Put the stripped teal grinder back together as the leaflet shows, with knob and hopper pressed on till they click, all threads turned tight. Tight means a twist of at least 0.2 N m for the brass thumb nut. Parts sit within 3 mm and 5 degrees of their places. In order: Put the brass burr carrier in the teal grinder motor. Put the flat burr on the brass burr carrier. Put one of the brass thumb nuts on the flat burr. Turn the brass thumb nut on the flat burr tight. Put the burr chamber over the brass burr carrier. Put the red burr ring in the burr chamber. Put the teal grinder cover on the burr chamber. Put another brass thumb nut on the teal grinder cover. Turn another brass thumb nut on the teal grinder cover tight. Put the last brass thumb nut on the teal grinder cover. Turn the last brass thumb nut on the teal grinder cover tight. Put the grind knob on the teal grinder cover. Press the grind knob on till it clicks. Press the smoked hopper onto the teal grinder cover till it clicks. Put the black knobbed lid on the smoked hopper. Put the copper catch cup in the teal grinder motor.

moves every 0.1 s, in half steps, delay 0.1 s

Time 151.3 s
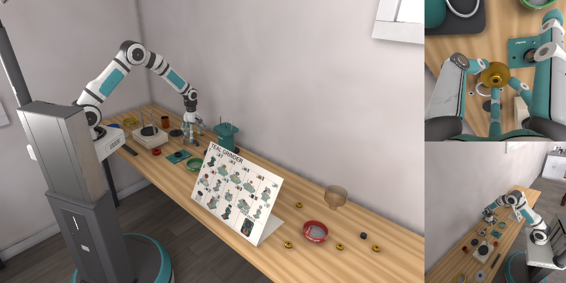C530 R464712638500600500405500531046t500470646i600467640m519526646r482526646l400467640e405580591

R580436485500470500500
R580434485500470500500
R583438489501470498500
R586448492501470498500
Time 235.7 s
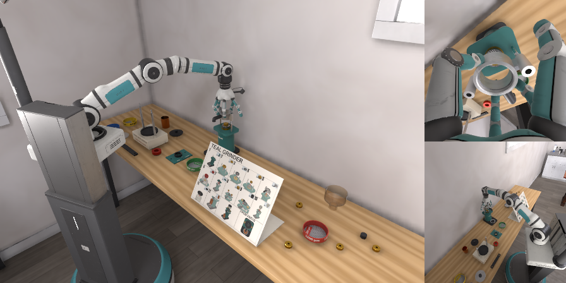C530 R512680635501600500429501430068t500459646i589471644m525535646r476534646l411471645e423600587

R497502501500502500500
R498506499
R498508499
R496508498
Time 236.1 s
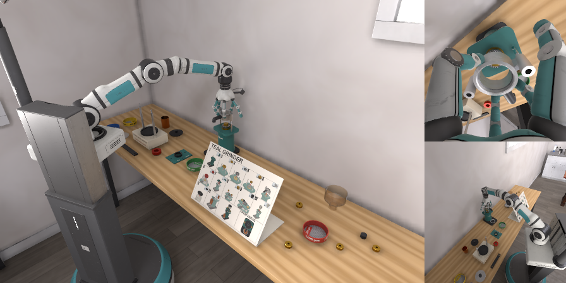C530 R512681636500600500428500430068t500459646i589471644m525535646r476534646l411471645e423601587

R496506498
R496506498
R496506498
R496508498
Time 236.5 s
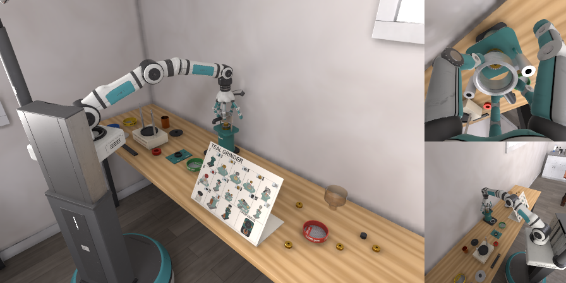C530 R512684636500600500428501430068t500459646i589471644m525535646r476534646l411471645e423602588

R498508499t500521493i500500501m490482493r510483494
R498508499
R496506498
R496508498
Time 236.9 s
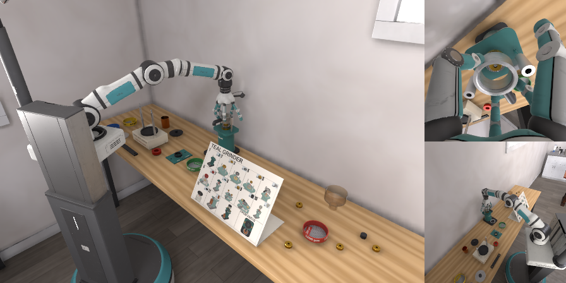C530 R512686636500600500428500430068t500459646i590471645m525534646r476534646l411471645e424603588

R498510499
R498508499
R498506499
R496506498500500500500
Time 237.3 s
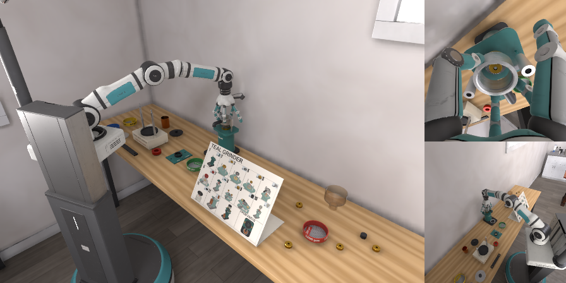C530 R512688636500600500428500430068t500458646i589471645m525534646r476534646l411471645e424604588

R498508499
R498508499
R498508499
R498508499
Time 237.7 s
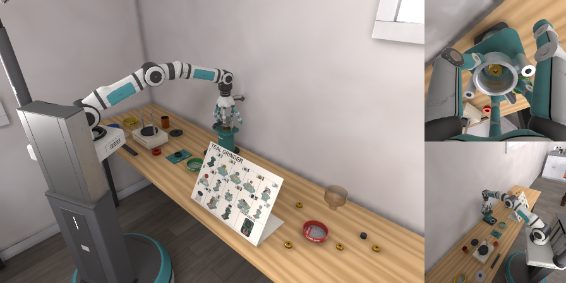C530 R512691636500600500428500430068t500458646i589471645m525534646r476534646l411471645e424605588

R498508499
R498508499
R498508499
R498508499
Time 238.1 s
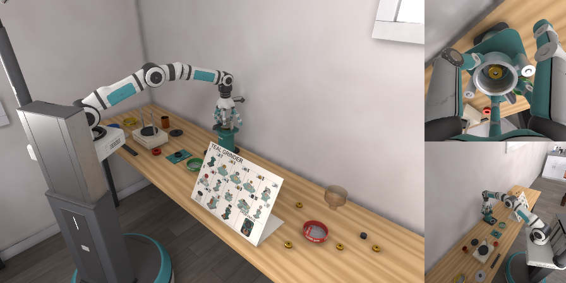C530 R512694636500600500428500430068t500458646i589471645m525534646r476534646l411471645e425606588

R498508499
R498508499
R498508499
R498508499
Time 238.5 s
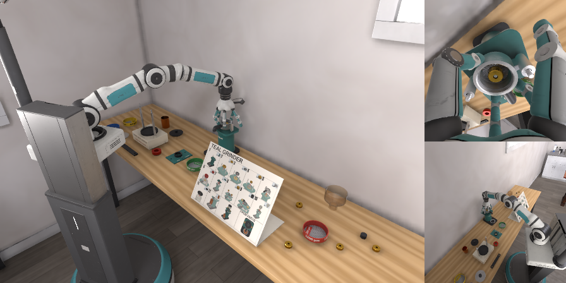C530 R512696636500600500428500430068t500458646i589471645m525534646r476534646l411471645e425607589

R498508499
hold
hold
Rt500517494m491486495r508487496
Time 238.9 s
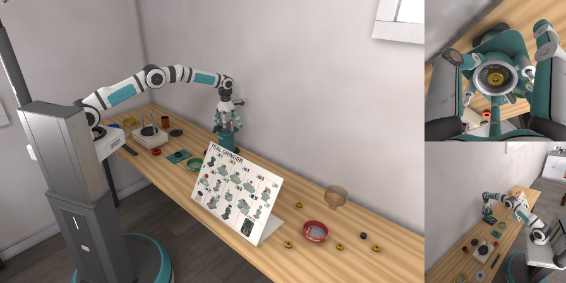C530 R512698636500600500428500430068t500458646i589471645m525535646r475534646l411471645e425608589

Rt500507499m496495499r503495499
Rt500499500m501500500r500501500
hold
Rt500499500m501500500r499500500
hold
Rt500498500m501502500r498501500
Rt500495500m502503500r497503500
Rt500496500r498503500
Ri508497496l492498496
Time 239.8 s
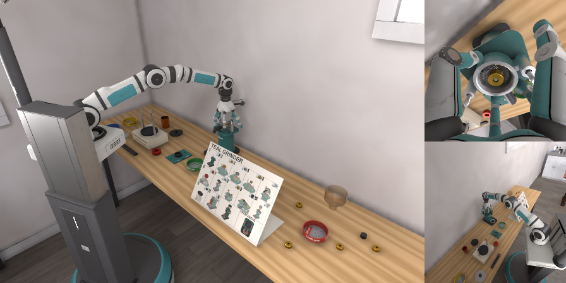C530 R512698636500600500428500430077t500453647i589471645m528538646r472538646l411471645e425608589

Ri513496492l487496492
R496494498i513496492l487496492
R496478498i512496492l488496492
R496462498i511496491l491497494
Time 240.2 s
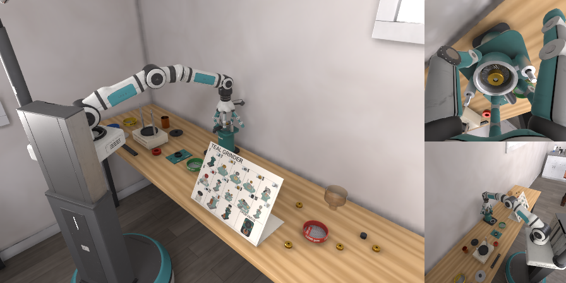C530 R512697636500600500428500430080t500452647i602467638m528539646r472539646l398467638e425608589

R496458498i508497493l493498494
R493462497t500502500i506498495m499499500r501499500l494498495
R480468492500496500500t500505500m497496500r503496500
R464472487500492500500t500505500
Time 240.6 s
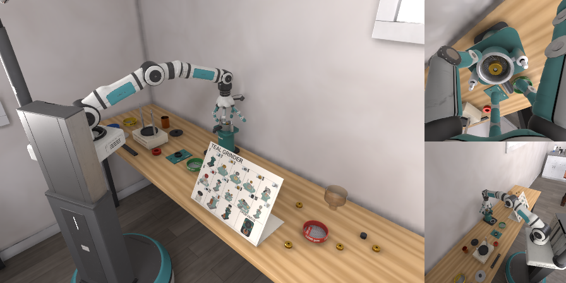C530 R511689635500600500429500430077t500454647i612463629m528538646r473538646l388464630e423601588

R444472483500488500500t500501500m499499500r500499500
R428472481500484500500t500507498i499500501m496495499r503495499l502500501
R411476480500480500500t500501500i500500499m499499500r501499500l500500499
R401486483500478500500t500505499i499500500m497496499r503496499l501500500
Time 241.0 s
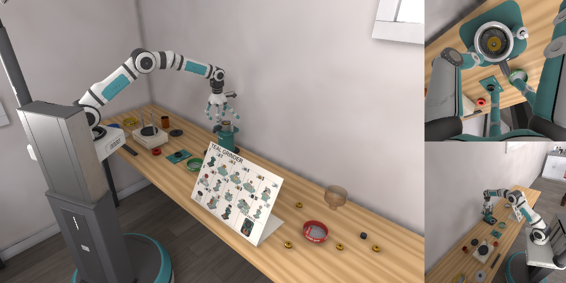C530 R499684632500600500436501423067t500459646i613463629m525534646r475534646l389464630e417588585

R394500489500478500500t500498501i501500499m501501501r500501501l498500499
R395514493499478502500i502499498l499500500
R398528501499478502500i502499498l499500500
R404538508499480502500i503499497
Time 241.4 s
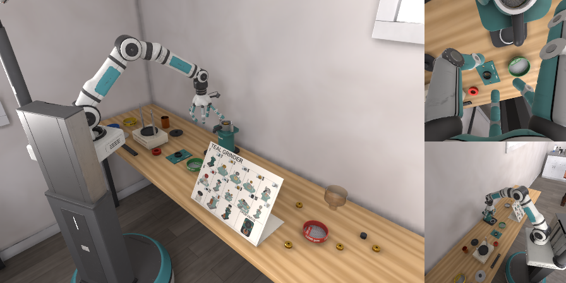C530 R474686630501600500452501413068t500458647i610464632m525534647r475534647l387463629e401570582

R407544511499478502500
R408548512500478500500
R408550512500478500500i503499497
R407548509500478500500
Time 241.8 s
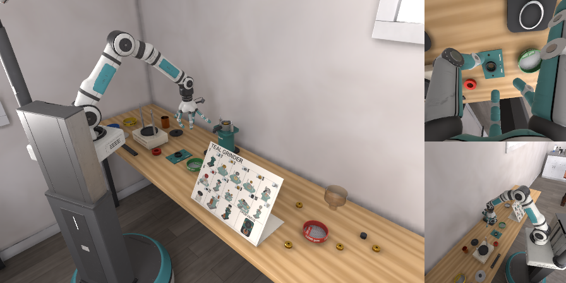C530 R457696633501600500464500407068t500458647i611464631m525534647r475534647l388464630e396568584

R406546502500478500500
R406544498502478501500
R408546497501478503500
R409550495499480502500
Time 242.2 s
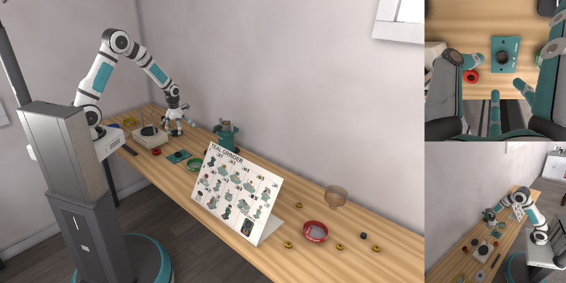C530 R434707634500600500483500402068t500458647i611464631m525534647r475534647l388464630e389565588

R410554497500484500500
R414556499500488500500
R418554501
R424552501
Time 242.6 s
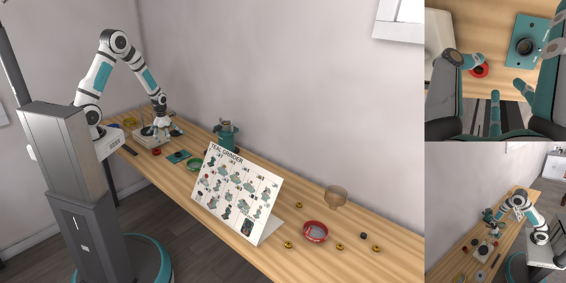C530 R417718634501600500492500400068t500458647i611464631m525534647r475534647l388464630e386567592

R438546498
R453538498
R470530499
R486522498
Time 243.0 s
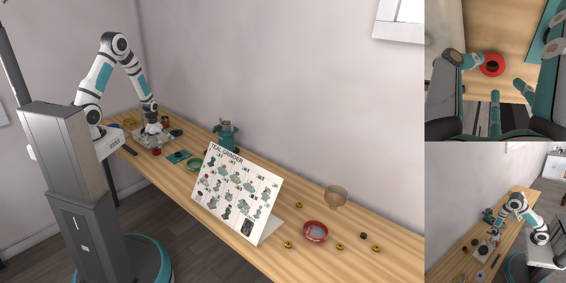C530 R405728634501600500492500400068t500458647i611464631m525534647r475534647l388464630e384571600

R494510500502500501500
R498502499
hold
hold
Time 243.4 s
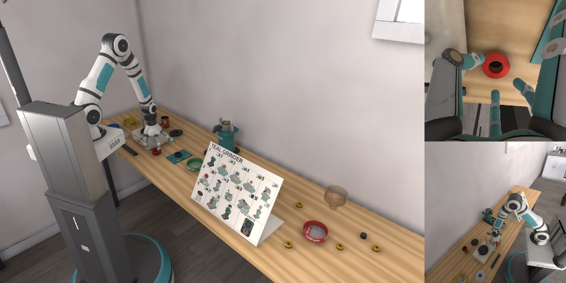C530 R404730634500600500492500400068t500458647i611464631m525534647r475534647l388464630e384573602

hold
hold
R503500497
R505500498
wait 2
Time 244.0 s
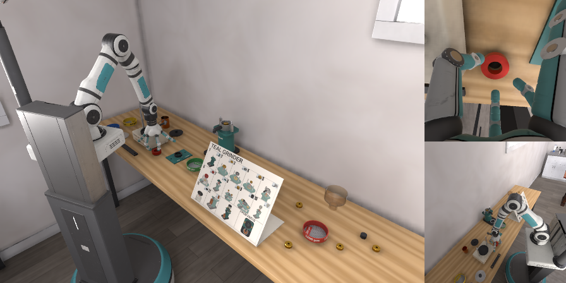C530 R404730634500600500492500400068t500458647i611464631m525534647r475534647l388464630e384573602

R499498497
R499500497
R499516497
R499534497
R498538499
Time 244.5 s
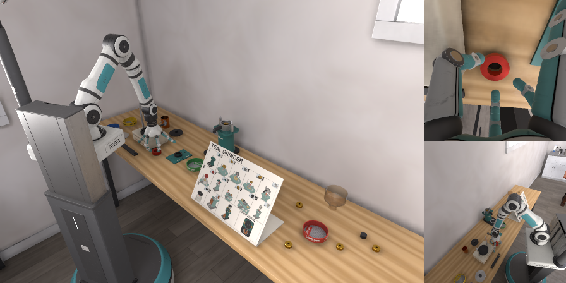C530 R404733634500600500492500400068t500458647i611464631m525534647r475534647l388464630e385574603

R499532497
R501518498
hold
hold
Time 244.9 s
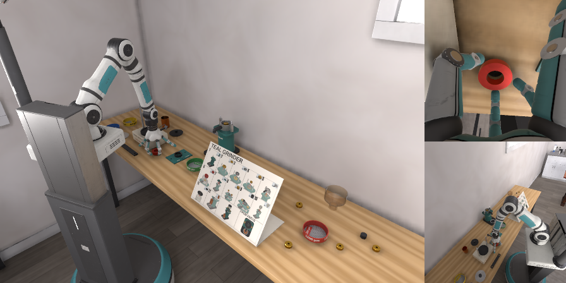C530 R404739634500600500492500400068t500458647i611464631m525534647r475534647l388464630e387579607

Rt500502500i502500498m498498500r501498500
Rt500505500m496495500r503495500
Rt500505500
Rt500505500m496495500r503495500
Rt500505500m497496500r503495500
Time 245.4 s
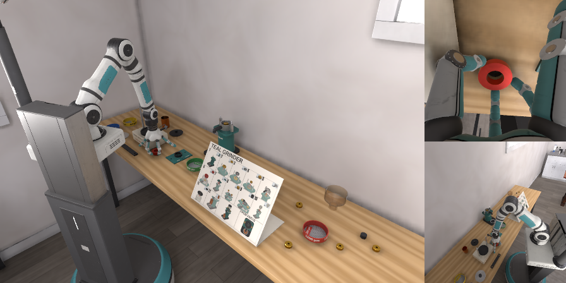C530 R404739634500600500492500400058t500463647i610465632m522530647r478530647l388464630e387579607

Rt500504499i502499498m498497499r502497499
Rt500508497i500499500m495493497r505494497l502501502
Rt500513494i497501503m493490495r507490495l505502505
R501496498i494502505l508502507
R501480498500496500500i493502506r507491496l508502506
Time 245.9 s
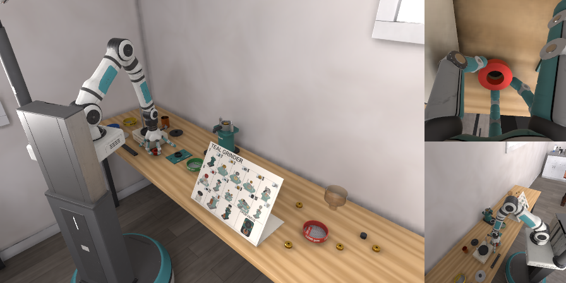C530 R404739634500600500492500400054t500465646i608465633m521528647r479528646l391465633e387579607

R503458497500492500500i494502505l507502505
R519440497500482500500l505502504
R536430496500472500500i497501502l506502504
R554430494500466500500
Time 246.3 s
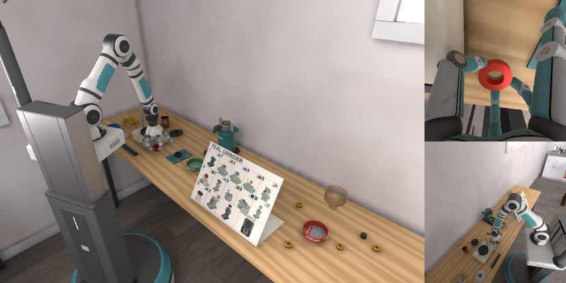C530 R407729634500600500502500400054t500465646i602467639m521528646r479528646l399467639e385574602

R567434495500464500500l502501501
R574440494500464500500i497501502l502501501
R578444495500464500500l503501501
R580450496500462500500
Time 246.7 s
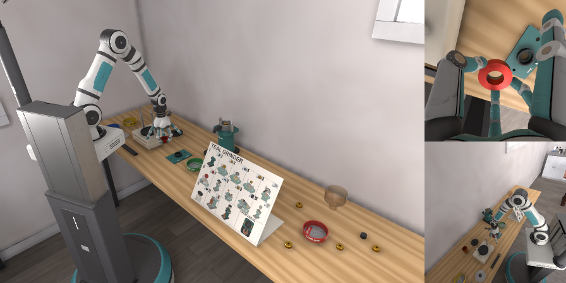C530 R421716633500600501528501404054t500465646i599468641m521528646r479528646l404469642e386567592

R582452499498462499500l504501502
R582454501498464499500r507492496l505501502
R581454503500464500500
R579450502500462500500
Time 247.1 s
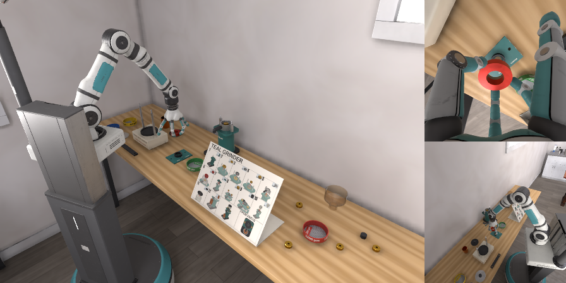C530 R439706633500600500554500416054t500465646i597468642m521528647r479528646l409470644e390566587

R577446502500462500500
R577444502501464498500
R576444499501464498500
R574444498500464500500
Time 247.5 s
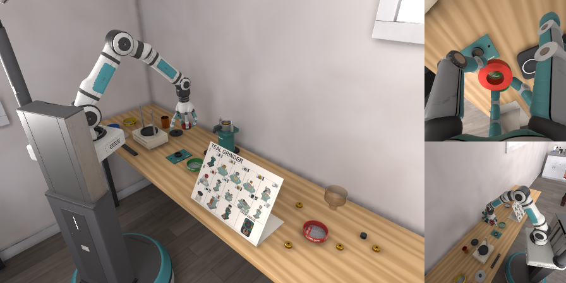C530 R456694634500600500575500434054t500465646i597468642m521528647r480528646l411471645e394567584

R576446499500464500500
R578448500500462500500
R579450498501462498500
R581454497501464498500
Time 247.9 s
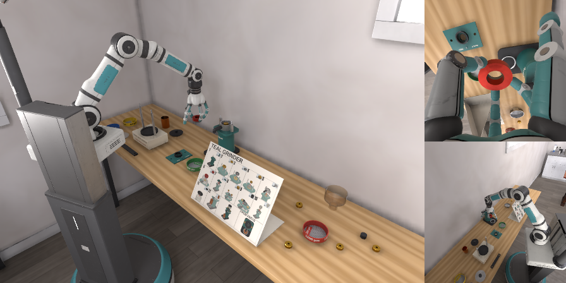C530 R473683634499600500591501458054t500465646i597468642m521528647r480528646l411471645e400570583

R582458499501464498500
R586468501498464499500
R588480502498464499500
R588502502501464498500
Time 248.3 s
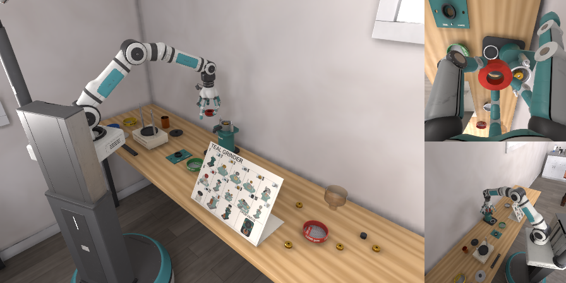C530 R492676634499600500599500484054t500465646i597468642m521528647r480528646l411471645e408578584

R584518502501464498500
R568532502501466498500
R553540502501472498500
R532538502501480498500
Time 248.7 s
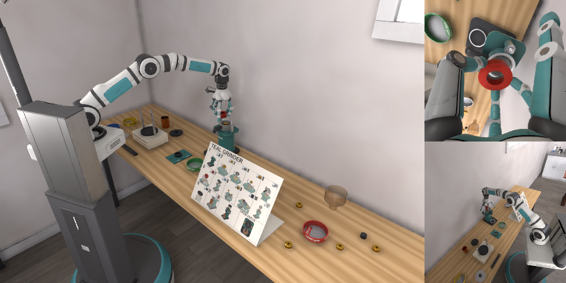C530 R509681635499600500600501510054t500465646i597468642m521528647r480528646l411471645e420595587

R515530500501488498500
R503514499501494498500
hold
hold
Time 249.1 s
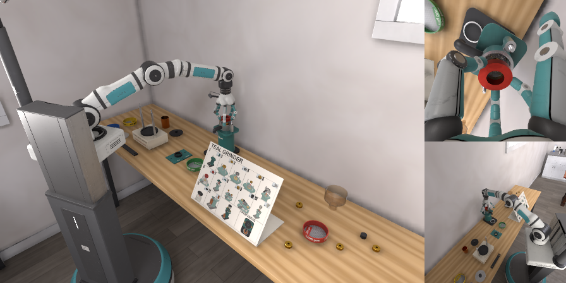C530 R512687635500600500598500518054t500465646i597468642m521528647r480528646l411471645e424603588

hold
hold
R496496500
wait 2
R496496498
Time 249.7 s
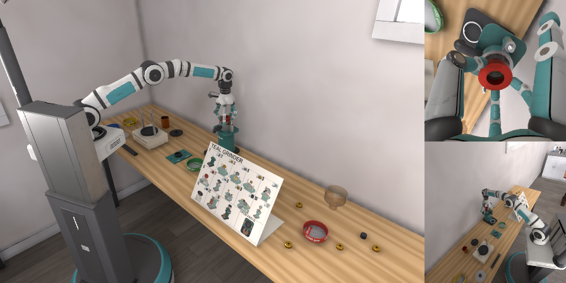C530 R512687636500600500598500518054t500465646i597468642m521528647r480528646l411471645e424603588

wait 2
R496498498
R498500499m492491496
R498502499
R498506499
R498508499
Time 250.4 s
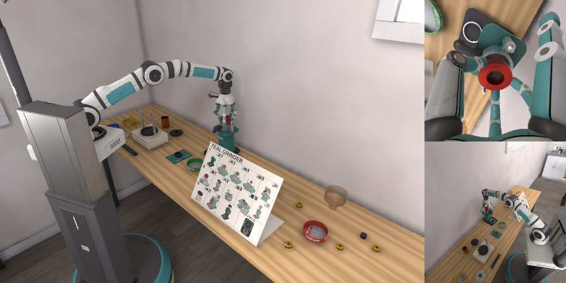C530 R512688636500600500598500518054t500465646i597468642m521529647r479528646l411471645e424604588

R498508499
R496506498
R496506498
R496508498
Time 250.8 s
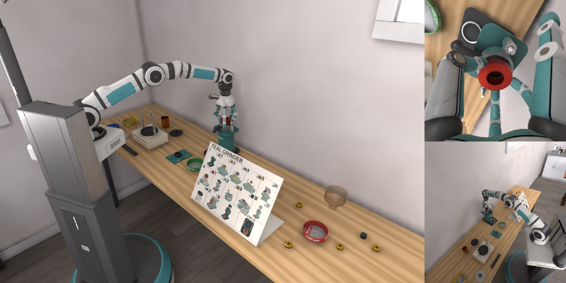C530 R512690636500600500598500518054t500465646i597468642m520529647r479528646l411471645e424605588

R496510498
R496508498
R498508499
R498506499
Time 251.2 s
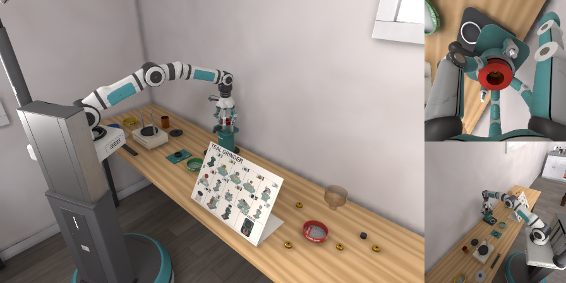C530 R512692636500600500598500518054t500465646i597468642m520529647r479528646l411471645e425606588

hold
hold
R496500498t500507498m496495498r504495498
R496498498t500501500m500499500r500499500
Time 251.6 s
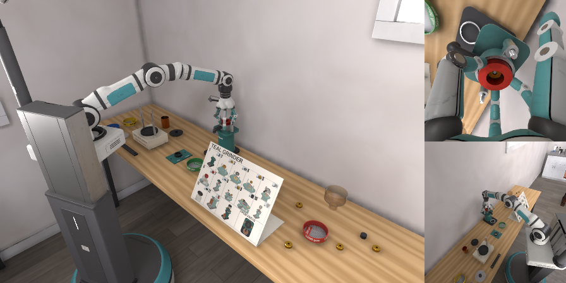C530 R512693636501600500598499518054t500465646i597468642m520528646r479528646l411471645e425606588

Rt500499500m500501500r500501500
Rm501501500r500501500
R497498497t500500499r500501500
Rt500500499m501501500r499501500
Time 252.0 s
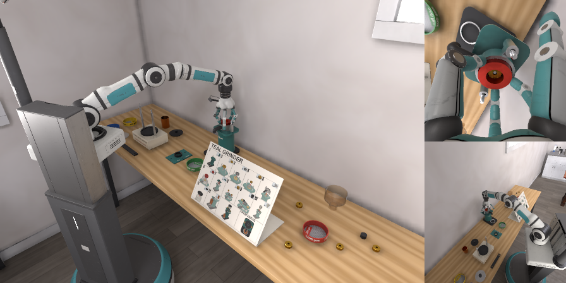C530 R512693636500600500598500518057t500463646i597468642m521529646r479529646l411471645e425606588

Rt500497500m502503500r498503500
Rt500497500r497504500
Rt500499500m502503500
R498494499m502503500
R498482499i506498496l491497495
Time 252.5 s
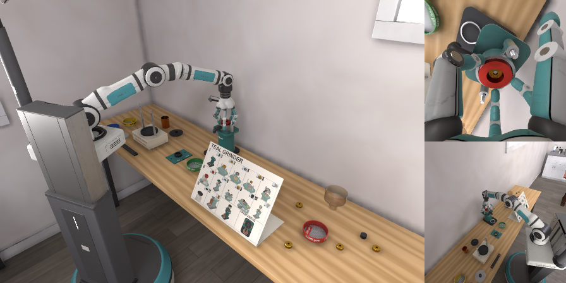C530 R512693636500600500598500518063t500460646i597468642m523532646r476532646l411471645e425606588

R496470498t500499500i509497494m500501500l484495491
R488468497500502500500i511497491l484495490
R478472495500506500500t500500501i511497491m500499500r501499500l484495488
R463476491500512500500t500503500i509497492m498496500r503497500
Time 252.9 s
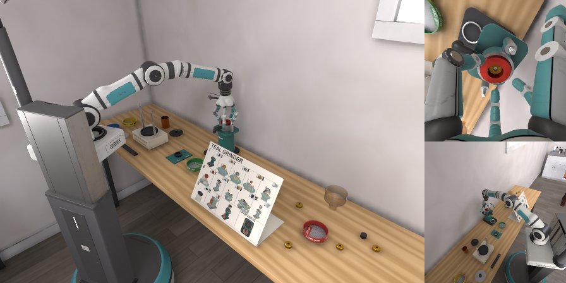C530 R511688635500600500599500517066t500460646i605466636m524533646r476533646l396466636e423601588

R444478488500516500500i506498494m499498500r502498500l495498496
R424482484500520500500t500501500i504499496m500500501r500500501l498499498
R411490480500524500500t500501500i503499497m499499500r501499500
R404504480500526500500t500504499i503499497m497497499r502497499l501501501
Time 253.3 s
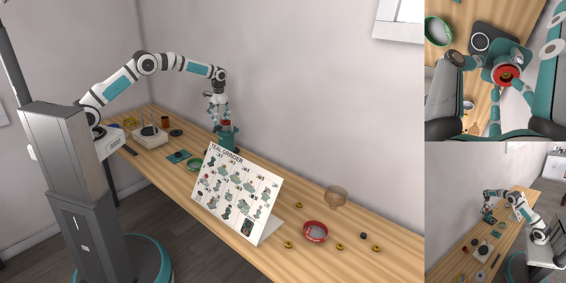C530 R501685633500600500600500506061t500462646i609465632m523531646r477531646l387463629e416588585

R402520481499528502500t500501500m499499500r501499500l498500498
R407538483499528502500t500502500m499498500r502498500l498500498
R415554485499528502500t500499501m500500501r500500501l496499496
R421564487500528500500l496499496
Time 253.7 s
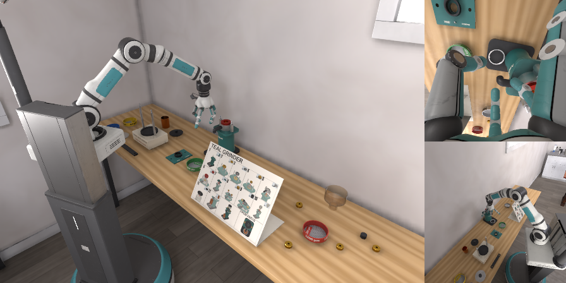C530 R478691629500600500598500483056t500464646i609465632m522530646r479530646l391465632e404573583

R424568490500528500500l496499496
R423570492500528500500
R424568495502528501500
R424568495502526501500
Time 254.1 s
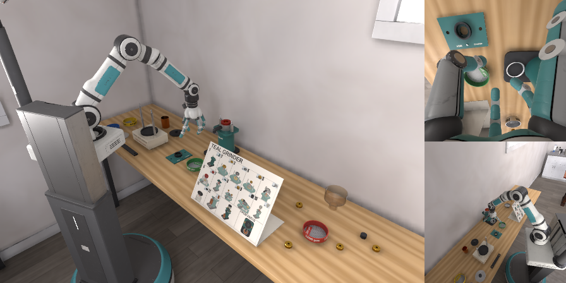C530 R464704627501600500593499464057t500463647i609465632m522530647r479530647l390465632e402572584

R426568491500526500500
R428568492500526500500
R434564492500526500500
R445554492500522500500
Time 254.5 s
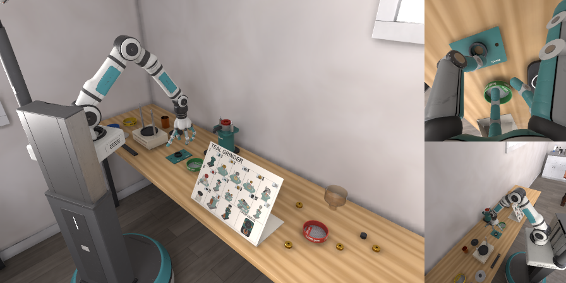C530 R446721626501600500583500444057t500463647i609465632m522530647r479530647l390465632e401575590

R457544493502516501500
R474534496502510501500
R486524497500506500500
R494512498
